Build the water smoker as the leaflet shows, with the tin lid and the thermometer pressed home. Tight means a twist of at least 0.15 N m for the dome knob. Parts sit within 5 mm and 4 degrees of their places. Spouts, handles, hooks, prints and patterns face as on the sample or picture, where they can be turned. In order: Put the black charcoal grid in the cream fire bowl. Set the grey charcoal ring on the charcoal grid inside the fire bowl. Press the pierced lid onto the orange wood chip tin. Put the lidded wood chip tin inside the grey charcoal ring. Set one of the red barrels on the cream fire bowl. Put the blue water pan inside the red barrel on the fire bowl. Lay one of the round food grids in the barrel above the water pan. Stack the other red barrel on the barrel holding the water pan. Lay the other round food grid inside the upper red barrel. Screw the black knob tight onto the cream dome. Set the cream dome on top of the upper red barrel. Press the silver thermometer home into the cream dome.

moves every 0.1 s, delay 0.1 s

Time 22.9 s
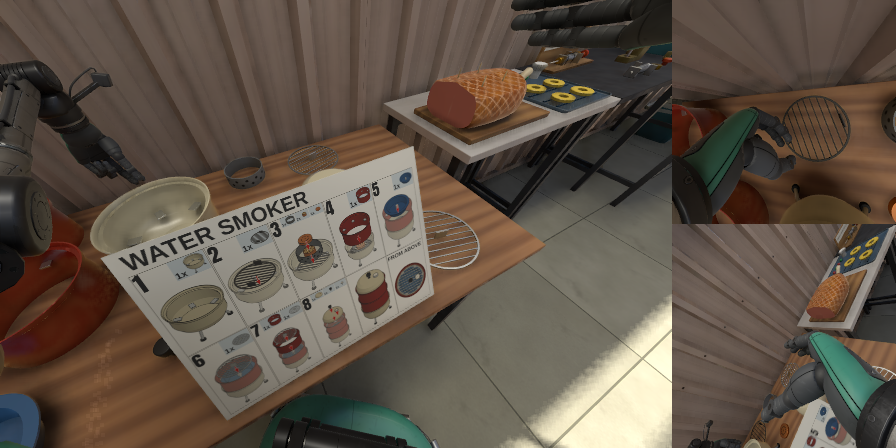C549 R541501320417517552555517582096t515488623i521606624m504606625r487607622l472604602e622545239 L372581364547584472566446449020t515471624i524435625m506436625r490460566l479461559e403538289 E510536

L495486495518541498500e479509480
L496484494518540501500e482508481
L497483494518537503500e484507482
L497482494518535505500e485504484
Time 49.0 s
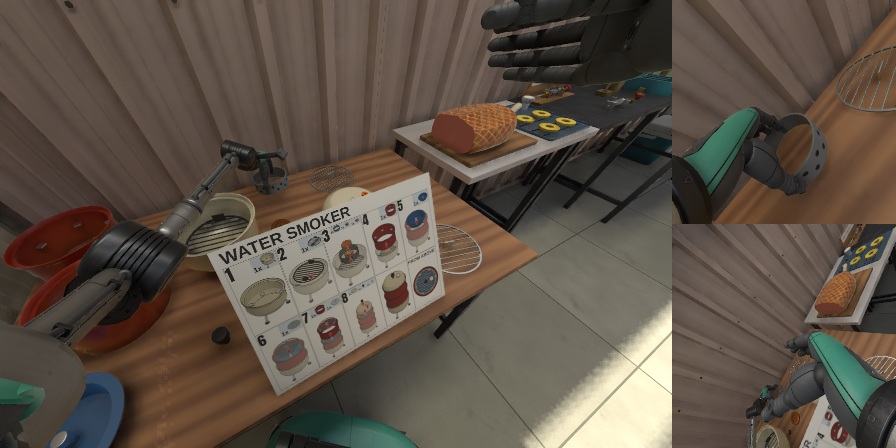C546 R542505326417517553555517582096t515488623i521606624m504606625r487607622l472604602e622546241 L441606413498598519505519402092t516507624i520413628m503388624r487399622l472402606e428563296 E510536

L498451491500509500500t499477504i500505498m501524501l500505502e482491498
L495454482500509500500e475497490
L492460471500510499500e467502484
L490470462500510499500t498480503i500499500m502522502r500502500
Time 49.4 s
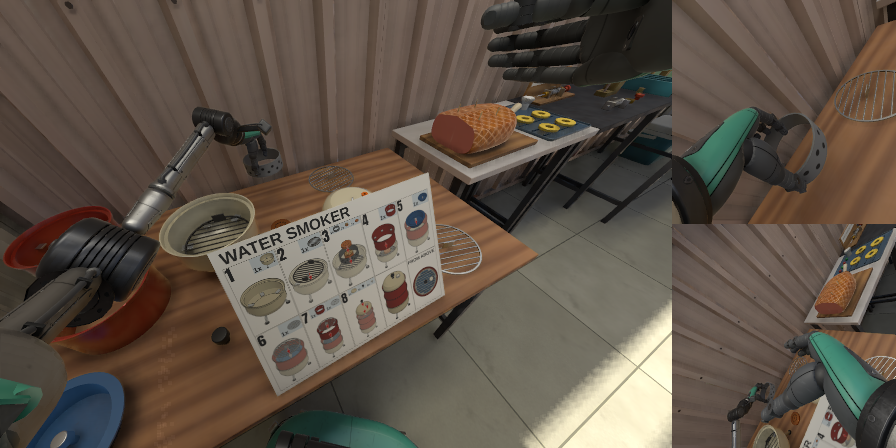C546 R542505326417517553555517582096t515488623i521606624m504606625r487607622l472604602e622546241 L439586408500598519492519402089t516507625i520418626m503387624r487399622l472407607e419559295 E510536

L488476456500510500500t497487502i501496500m502520502
L487484453500509500500t497493502i501493500m502519502r500501500
L487489452500508499500t497494501
L487492451499508499500t498489502i500498500r500501500
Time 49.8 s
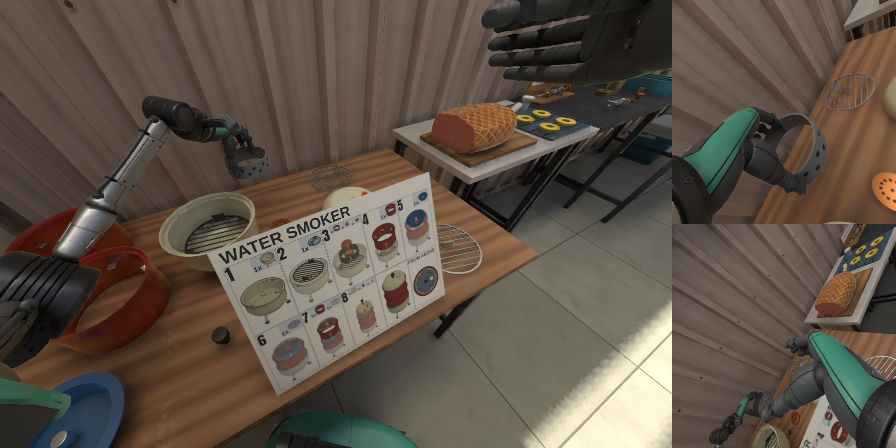C546 R542505326417517553555517582096t515488623i521606624m504606625r487607622l472604602e622546241 L434577389504598520479520404095t515510624i521413627m504388624r487400622l472407607e403562283 E510536

L487493451499508499500t501483503i500499501m500511501l500493498
L487494451499508500500t502503499i500489499m499497500r500500499l501495498
L488494453499507500500l501497499
L493496470499504499500r500499500l500499500
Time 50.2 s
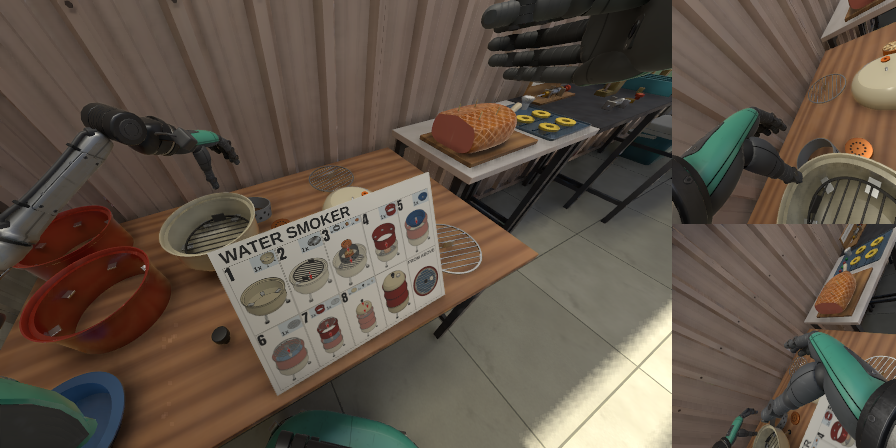C546 R542505326417517553555517582096t515488623i521606624m504606625r487607622l472604602e622546241 L428573368506598519468520407078t515498626i521406627m504404626r487401622l472402606e387559266 E510536

L498499490499502499500l500499500
Ll500499499
R500500501
hold
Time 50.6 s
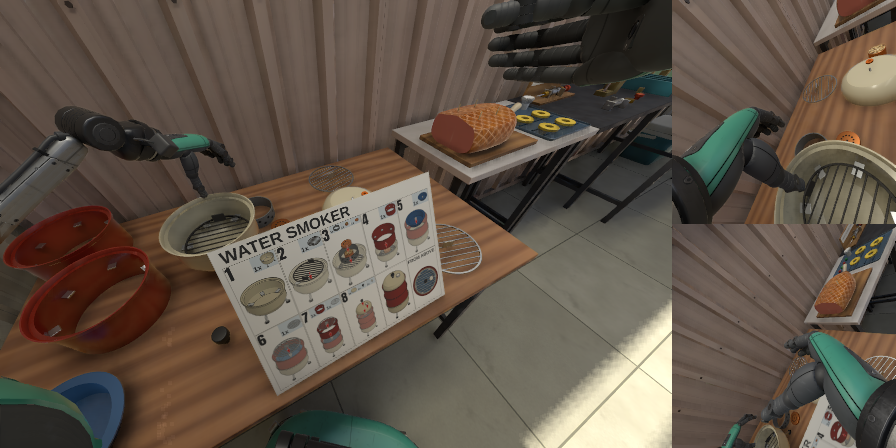C546 R542505326417517553555517582096t515488623i521606624m504606625r487607622l472604602e622546241 L427573364508598519466520408089t515505624i521401626m504401625r487400622l473403606e382556259 E510536

hold
B500500497
B500500486
B500500469
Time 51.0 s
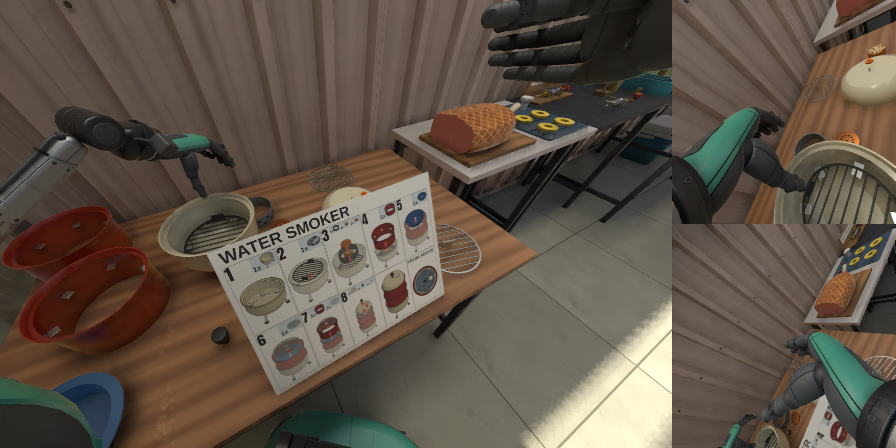C546 R542505326417517553555517582096t515488623i521606624m504606625r487607622l472604602e622546242 L427573364508598518466520408089t515505624i521401626m504401625r487400622l473404607e382556259 E510536

B501501457
B501501456
B500500468
B500500486
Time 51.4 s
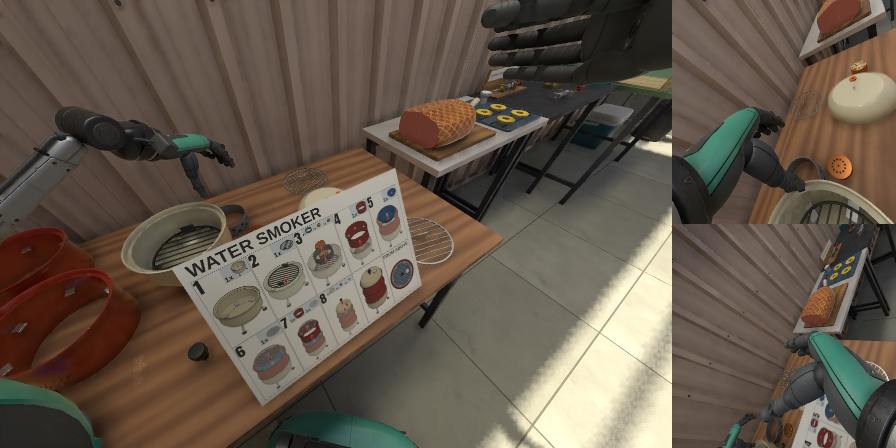C546 R542505326417517553555517582096t515488623i521606624m504606625r487607622l472604602e621546243 L427573364508598518466520408089t515505624i521401626m504401625r487400622l473404607e381556257 E510536

hold
hold
hold
hold
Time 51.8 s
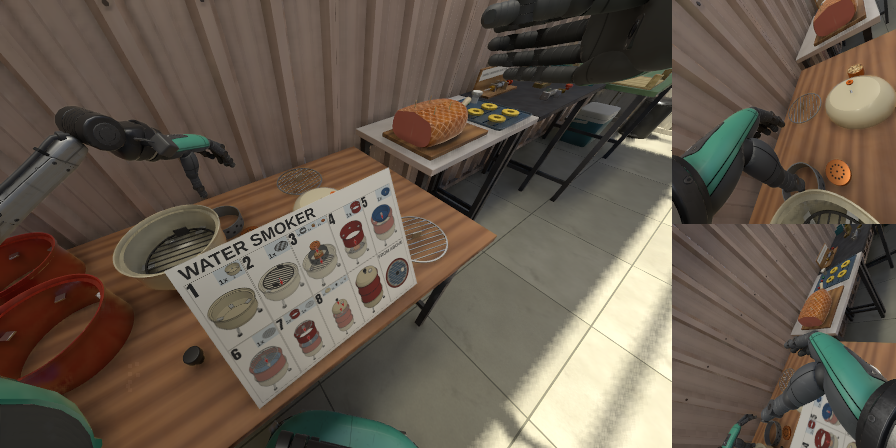C546 R542505326417517553555517582096t515488623i521606624m504606625r487607622l472604602e622546241 L427573364508598518466520408089t515505624i521401626m504401625r487400622l473404607e382556259 E510536

hold
hold
hold
L500494500500501500500
L500488500500503500500
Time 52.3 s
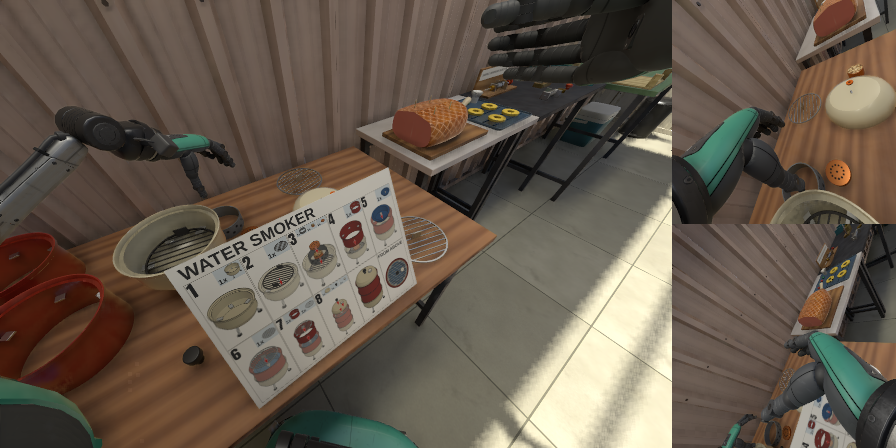C546 R542505326417517553555517582096t515488623i521606624m504606625r487607622l472604602e622546241 L427573364508598518466520408089t515505624i521401626m504401625r487400622l473404607e382556259 E510536

L500486499500503500500
L499486499500503500500
L498482500500504500500
L495479502500506500500t500503500i500497500m500497500r500497500l499494497
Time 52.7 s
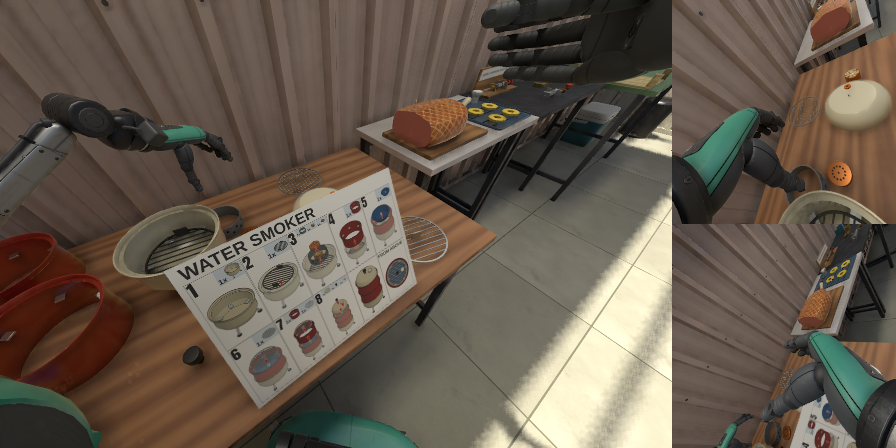C546 R542505326417517553555517582096t515488623i521606624m504606625r487607622l472604602e622546241 L427568363508598518462520410089t515505624i521401626m504401625r487400622l473404607e382554261 E510536

L484479507500510500500t500508498i500492498m500491499r500492499l499490495
L472483512500513500500t500513495i500488495m500486496r500487496l499487493
L465498515500515500500t500515493i500483491m500485493r501488495l500486491
L465517515500516501500t499513493i500485492m500488493r500488493
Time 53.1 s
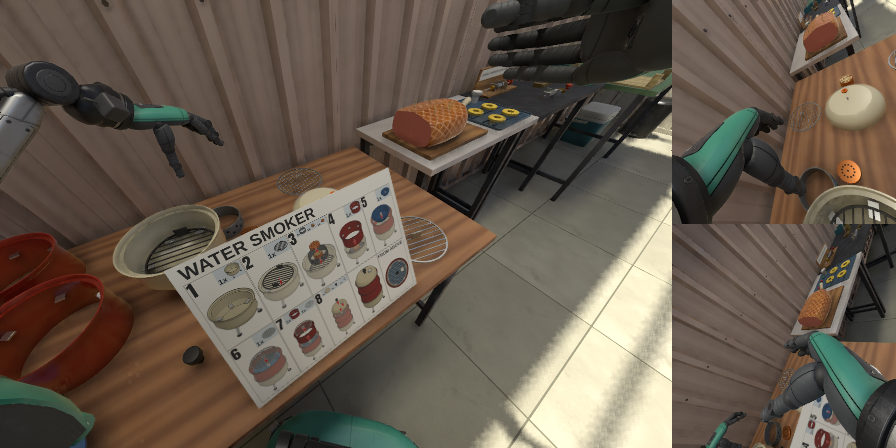C546 R542505326417517553555517582096t515488623i521606624m504606625r487607622l472604602e622546241 L419559367511598516447520417096t515515622i521393624m504390623r487390620l472394601e385553268 E510536

L474534512500516501500t498508495i500488493r500492495
L484544508500515501500i500492494l499495496
L491549504500513501500t501501498i500494495
L495550502500512501500t502501500i500495496
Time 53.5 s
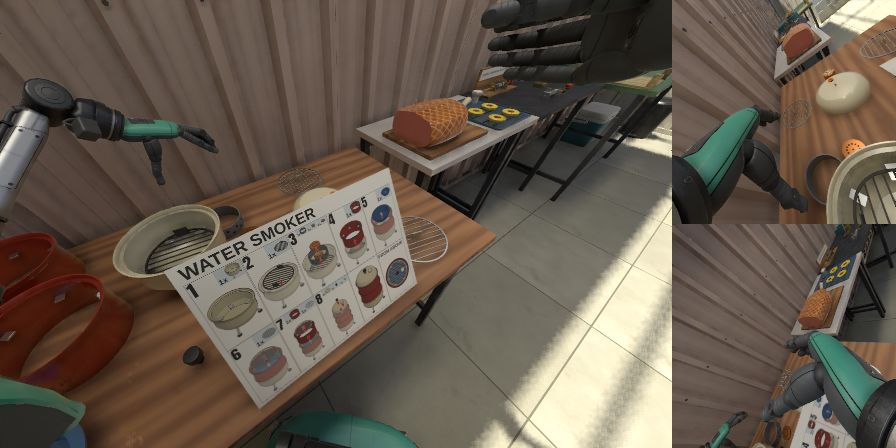C546 R542505326417517553555517582096t515488623i521606624m504606625r487607622l472604602e622546241 L410572371514598513431518430096t514525616i521383619m504381617r487380614l473386595e389556272 E510536

L498550501500512501500t501501500i501496497
L499549501500512500500i501496497
L499547501500511500500i501496497
L500543502500510501500i500496497
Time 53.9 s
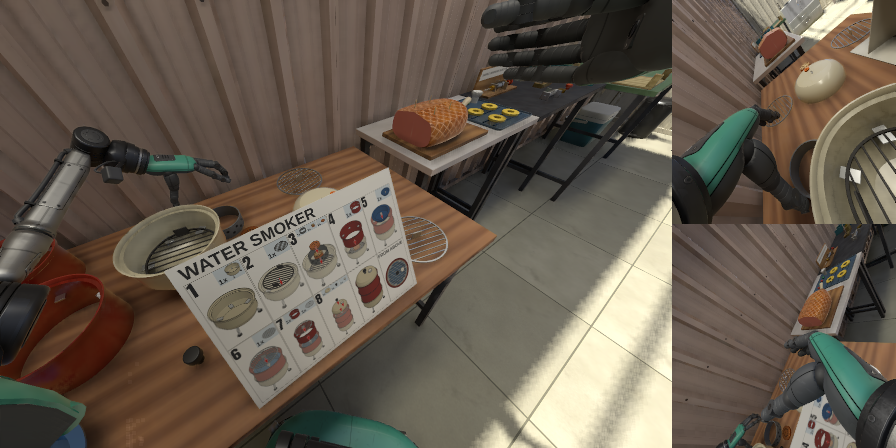C546 R542505326417517553555517582096t515488623i521606624m504606625r487607622l472604602e622546241 L409594371516598509419518444096t515526616i521381618m504381617r487380614l472384593e394561275 E510536

L500534501500508501500i500496497
L500522500501505500500
L500512500
L499505500500501501500
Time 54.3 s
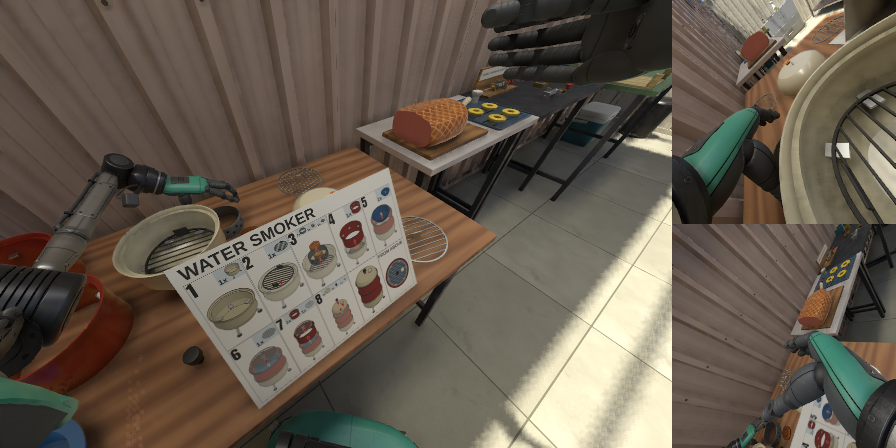C546 R542505326417517553555517582096t515488623i521606624m504606625r487607622l472604602e622546241 L409609371517598507413518455096t515526615i521381618m504381617r487380614l472384593e400563280 E510536

L499501500
L500500500
hold
hold
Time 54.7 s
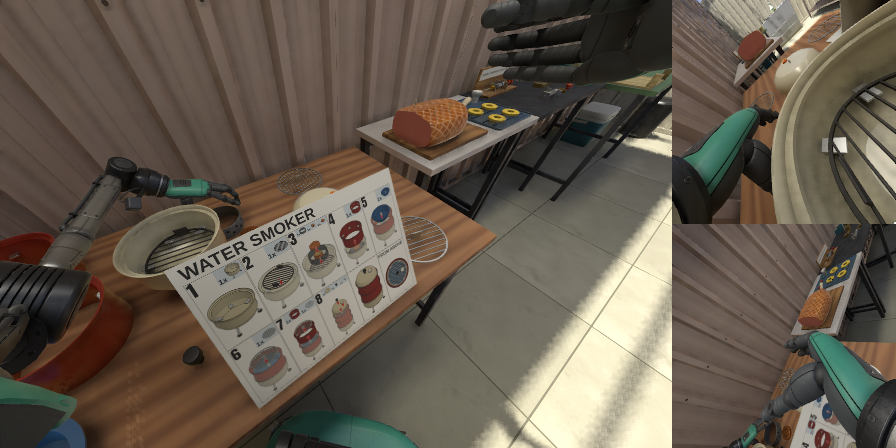C546 R542505326417517553555517582096t515488623i521606624m504606625r487607622l472604602e622546241 L409611372516598507412517455096t515526615i521381618m504381617r487380614l472384593e401563281 E510536

hold
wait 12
L499507499
L499515499
L500518500
